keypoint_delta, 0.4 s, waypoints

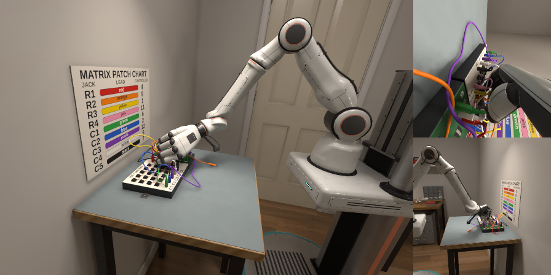R -164 363 696, -82 55 14, -19 -4 -98, 0, tips 21 53 164, 25 82 167, 9 63 95, -14 59 84, -31 57 77. Base. Camera 413, 3 34 94, 100 -9 0

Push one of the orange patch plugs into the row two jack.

R498466501517509551496506446t501462512i497532511m500499511r500499508l501499506 B500500500
